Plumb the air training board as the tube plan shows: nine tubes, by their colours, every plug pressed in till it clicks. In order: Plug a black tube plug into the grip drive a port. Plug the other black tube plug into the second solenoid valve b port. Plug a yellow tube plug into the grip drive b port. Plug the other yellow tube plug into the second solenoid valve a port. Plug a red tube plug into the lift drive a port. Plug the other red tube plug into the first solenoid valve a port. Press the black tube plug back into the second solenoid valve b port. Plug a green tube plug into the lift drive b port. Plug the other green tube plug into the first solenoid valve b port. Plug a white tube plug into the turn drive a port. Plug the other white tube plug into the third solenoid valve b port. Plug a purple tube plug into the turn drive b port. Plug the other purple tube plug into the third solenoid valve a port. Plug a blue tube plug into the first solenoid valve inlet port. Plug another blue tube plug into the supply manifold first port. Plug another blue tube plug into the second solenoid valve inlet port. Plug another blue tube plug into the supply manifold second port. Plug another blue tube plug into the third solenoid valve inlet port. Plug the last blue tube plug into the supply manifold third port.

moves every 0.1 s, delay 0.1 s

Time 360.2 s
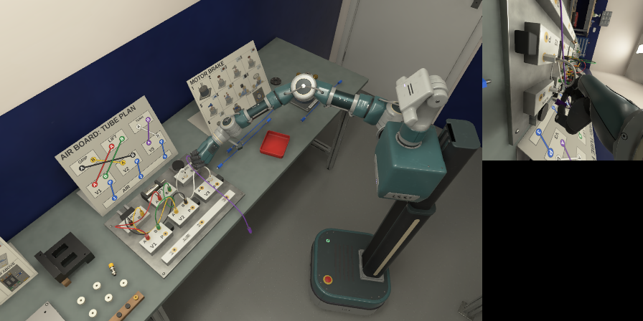C552 R451797482419557511486500401002t518534607i519556608m507545562r490543556l478541551e562729519

hold
hold
hold
hold
hold
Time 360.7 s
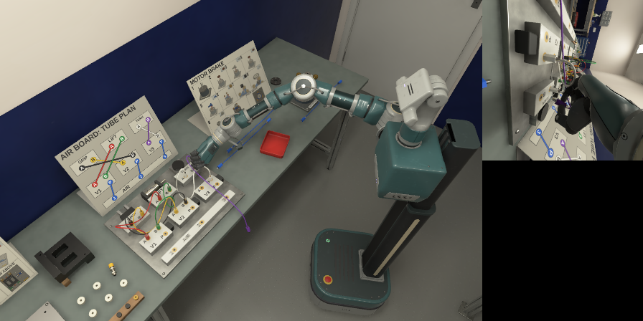C552 R451797482419557511486500401002t518534607i519556608m507545562r490543556l478541551e562729519

hold
R502499499
hold
hold
hold
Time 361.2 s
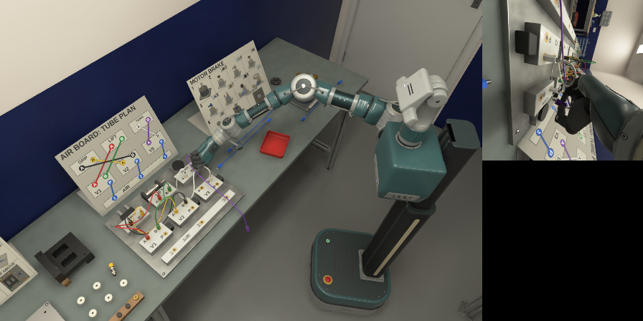C552 R451797482419557511486500401002t518534607i519556608m507545562r490543556l478541551e562729519

R500504499501500502500
R498507499501500505500
R497510500501500506500
R497509500502500506500
R498509499502500505500
